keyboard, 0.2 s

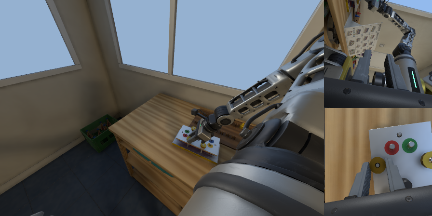R 146 450 355, -43 88 19, 40 0 92, 27. L -251 319 40, 92 0 40, 0 -100 -1, 25. Base. Camera 1320, 0 59 81, 100 0 0

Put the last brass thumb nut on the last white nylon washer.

R> f1 x27
